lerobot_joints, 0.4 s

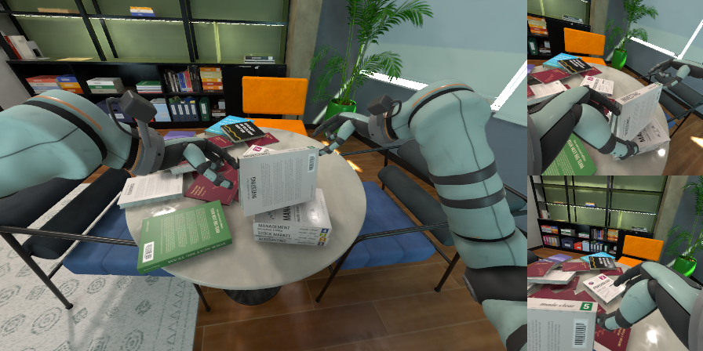R joints 75 49 -4 103 89 -98 88, 667 -162 962, 16 65 -74, 99 -9 14, 34, tips 10 10 104, 13 76 106, 5 37 63. L joints 98 71 -49 118 100 -58 110, 561 28 963, -15 -81 -57, -99 9 14, 34, tips 13 -3 104, 16 -61 105, 5 -37 62. Torso joints 68. Base. Head -4 15. Camera 301 -7 1158, 78 -7 -62, -7 -100 3
{"right_j1.pos": 74.7, "right_j2.pos": 48.8, "right_j3.pos": -4.4, "right_j4.pos": 103.3, "right_j5.pos": 89.1, "right_j6.pos": -97.9, "right_j7.pos": 88.0, "right_grip.pos": 42, "right_thumb_x.pos": 10.2, "right_thumb_y.pos": 9.8, "right_thumb_z.pos": 104.0, "right_index_x.pos": 12.9, "right_index_y.pos": 75.9, "right_index_z.pos": 105.7, "right_middle_x.pos": 5.3, "right_middle_y.pos": 36.7, "right_middle_z.pos": 62.8, "left_j1.pos": 98.2, "left_j2.pos": 70.6, "left_j3.pos": -49.3, "left_j4.pos": 117.6, "left_j5.pos": 99.8, "left_j6.pos": -57.8, "left_j7.pos": 109.8, "left_grip.pos": 42, "left_thumb_x.pos": 12.9, "left_thumb_y.pos": -2.7, "left_thumb_z.pos": 104.2, "left_index_x.pos": 15.5, "left_index_y.pos": -61.2, "left_index_z.pos": 105.0, "left_middle_x.pos": 5.4, "left_middle_y.pos": -37.0, "left_middle_z.pos": 62.1, "t1.pos": 67.8, "forward.pos": 0.0, "left.pos": 0.0, "turn_left.pos": 0.0, "pan.pos": -4.1, "tilt.pos": 14.9}

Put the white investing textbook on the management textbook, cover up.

{"right_j1.pos": 74.4, "right_j2.pos": 49.3, "right_j3.pos": -4.9, "right_j4.pos": 104.9, "right_j5.pos": 86.9, "right_j6.pos": -98.1, "right_j7.pos": 92.0, "right_grip.pos": 50, "right_thumb_x.pos": 28.5, "right_thumb_y.pos": 3.0, "right_thumb_z.pos": 103.4, "right_index_x.pos": 12.8, "right_index_y.pos": 75.9, "right_index_z.pos": 105.7, "right_middle_x.pos": 5.4, "right_middle_y.pos": 36.7, "right_middle_z.pos": 62.9, "left_j1.pos": 97.7, "left_j2.pos": 68.2, "left_j3.pos": -48.8, "left_j4.pos": 113.8, "left_j5.pos": 103.4, "left_j6.pos": -57.1, "left_j7.pos": 103.1, "left_grip.pos": 51, "left_thumb_x.pos": 13.6, "left_thumb_y.pos": -2.7, "left_thumb_z.pos": 104.0, "left_index_x.pos": 18.9, "left_index_y.pos": -77.0, "left_index_z.pos": 106.0, "left_middle_x.pos": 5.4, "left_middle_y.pos": -37.1, "left_middle_z.pos": 62.3, "t1.pos": 67.9, "forward.pos": 0.0, "left.pos": 0.0, "turn_left.pos": 0.0, "pan.pos": -4.0, "tilt.pos": 15.0}
